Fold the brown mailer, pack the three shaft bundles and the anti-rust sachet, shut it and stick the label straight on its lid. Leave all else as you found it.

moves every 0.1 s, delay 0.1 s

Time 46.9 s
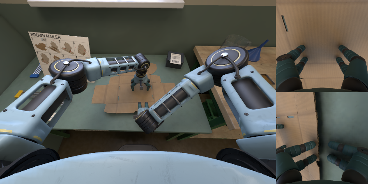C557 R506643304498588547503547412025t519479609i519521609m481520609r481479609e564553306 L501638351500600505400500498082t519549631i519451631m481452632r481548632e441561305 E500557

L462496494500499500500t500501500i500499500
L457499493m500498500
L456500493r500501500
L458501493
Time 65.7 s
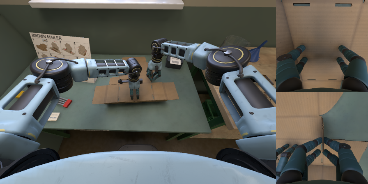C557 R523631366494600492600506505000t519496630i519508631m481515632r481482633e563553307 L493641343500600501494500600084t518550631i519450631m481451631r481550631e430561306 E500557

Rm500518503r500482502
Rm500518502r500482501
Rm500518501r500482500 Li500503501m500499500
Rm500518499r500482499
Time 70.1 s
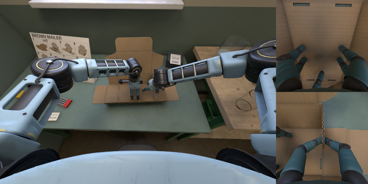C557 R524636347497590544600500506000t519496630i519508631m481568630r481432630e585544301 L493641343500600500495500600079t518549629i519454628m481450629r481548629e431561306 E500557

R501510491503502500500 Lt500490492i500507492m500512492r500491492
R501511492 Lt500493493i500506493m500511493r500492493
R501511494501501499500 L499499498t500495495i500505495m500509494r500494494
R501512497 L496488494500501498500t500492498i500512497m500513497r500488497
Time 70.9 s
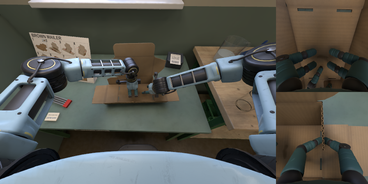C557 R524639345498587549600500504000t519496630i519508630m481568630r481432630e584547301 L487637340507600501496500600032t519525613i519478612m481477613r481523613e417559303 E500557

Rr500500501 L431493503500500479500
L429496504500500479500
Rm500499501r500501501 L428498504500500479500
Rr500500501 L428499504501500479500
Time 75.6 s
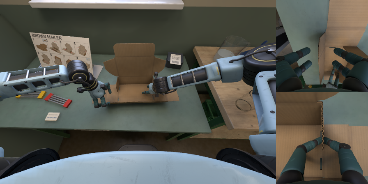C557 R524639345497587548600501504000t519496630i519508630m481569630r481432632e585547301 L453621312521598501497499600052t519534617i519466617m481466617r481534617e378552270 E500557

L485516459493500500500
L492528478e496504490
L497537494
L499539502
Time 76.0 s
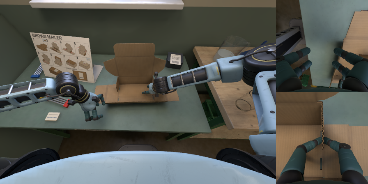C557 R524639345497587548600501504000t519496630i519508630m481569630r481433632e585547302 L449626300521598495497506600052t519534617i519466617m481466617r481534617e375554264 E500557

L499531512
L500521521
L500507529503500500500
L502497532505500501500
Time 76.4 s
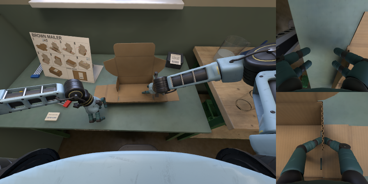C557 R524639345497587548600501504000t519496630i519508630m481569630r481433632e585547301 L448636304521598494497507600052t519534617i519466617m481466617r481533616e378555268 E500557

L506491533508500502500
L511487532509500503500
L520487531510500504500r500501501
L529489528510500505500
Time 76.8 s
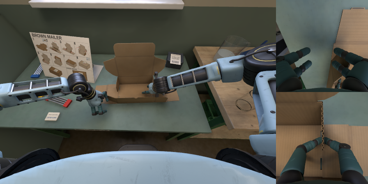C557 R524639345497587548600501504000t519496630i519508630m481569630r481433632e585547301 L450633315519598502497499600052t519534617i519466617m481466617r481533616e380555274 E500557

L538493521510499507500
L541496514509499508500e532498540
L532497507
L519498503504500503500
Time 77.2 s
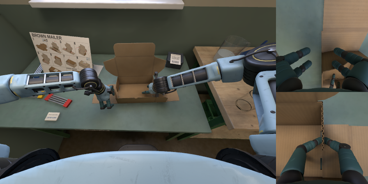C557 R524639345497588548600501504000t519496630i519508630m481569630r481433632e585547301 L461631321512599512497488599052t519534617i519466617m481466617r481533617e389555286 E500557

hold
Lr500501500
hold
hold
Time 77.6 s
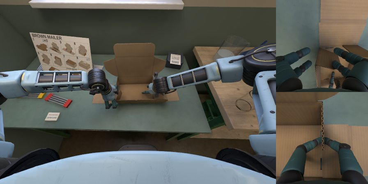C557 R524640345497587548600501504000t519496630i519508630m481569630r481432632e585547301 L464631322510598514497486599052t519534617i519466617m481466617r481534617e391555287 E500557

L503503501503497501500t500489492i500511492m500510492r500490492
L506505503505493502500
L508506504508490502500t500491494i500510494m500510494r500490494
L509506504508489502500t500491498i500508497m500499501r500491497
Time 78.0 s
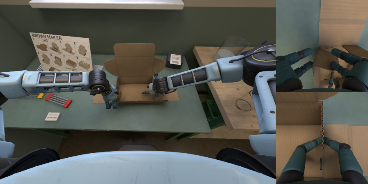C557 R524640345497587548600501504000t519496630i519508630m481569630r481432632e585547301 L465632323508598518493483598033t519524610i519475611m481474611r481526611e392556288 E500557

L510505502506490502500t500488500i500510499r500490499
L510505500504491501500t500500499i500502498m500502498r500501499
L510504498502493501500t500502498i500503497m500508495r500499498
L510504497501496500500t500500496i500505495m500513493r500496496
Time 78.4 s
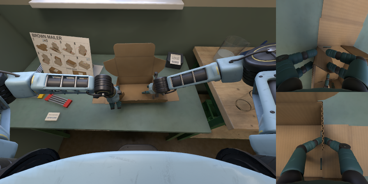C557 R524640345497587548600501504000t519496630i519508630m481569630r481432632e585547301 L467633323504597525483476595019t519517609i519482609m481474611r481521610e395557291 E500557

L510503497t500496496i500508494m500513493r500492495
L509502498i500506496m500509495
L508502498499501500500t500493497i500507498m500509495r500492495
L508501498499502500500m500507497
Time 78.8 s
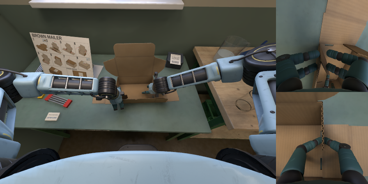C557 R524640345497587548600501504000t519496630i519508630m481569630r481432632e585547301 L471634322504597526481475595009t519515606i519490603m481485605r481515605e398558293 E500557

L508502498500504500500t500494498i500505500m500506498r500495498
L508501498500505500500t500495499i500504500m500505499r500495499
L508502497500507500500t500495499i500504500m500505499
L508502497500508500500i500504500m500505499r500496499
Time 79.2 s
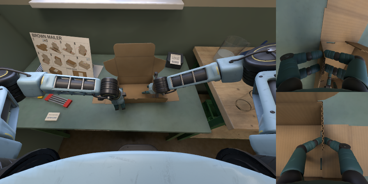C557 R524640345497587548600501504000t519496630i519508630m481569630r481433632e585547301 L472635322505597525484476596000t519510606i519494603m481489604r481511604e399559293 E500557

L508502497500509500500m500504499
Rm500498500r500494496 L508502497500509500500i500503500m500502500r500497499
Rm500497501 L508502498t500499500i500502500m500501500r500498499
Rm500496501r500494496 Lt500500501i500501501m500499501r500498500
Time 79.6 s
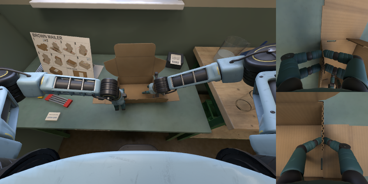C557 R524640345497587548600501505000t519496630i519508630m481571629r481431631e586547301 L474635321508596525493475597000t519508606i519493604m481491605r481512605e399559293 E500557

Rm500493502r500494495 Lr500498500
Rm500492503r500498498 L504502500500502501500i500501501m500498501
Lt500501501m500498501r500499499
Li500501500
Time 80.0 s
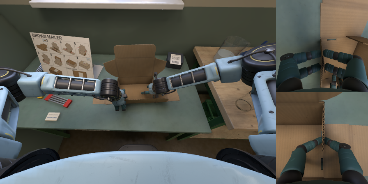C557 R524640345499587549600499505000t519496630i519508630m481570629r481426627e585547302 L475635320508596525495475597001t519509607i519492606m481489606r481513607e399559293 E500557

Lm500498501r500499500
L502493501i500501500m500499500r500499500
L501478503t500499500i500501500m500501500e499486501
L495467506500505500500t500502500i500498500m500499500r500502500
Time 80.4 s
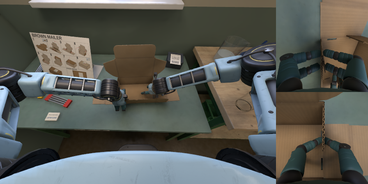C557 R524640345499587549600499505000t519496630i519508630m481570629r481426626e585547302 L475634320508597525495475597003t519510608i519491607m481488606r481514607e399558294 E500557

L485464508501512500500t500504500i500496499m500497500r500504500
Rr500500499 L475470509503518499500t500509500i500491499m500493501r500508500
Rr500499499 L469480509503522499500t500508501i500490501r500505501
L466488508504524499500t500506501m500495502
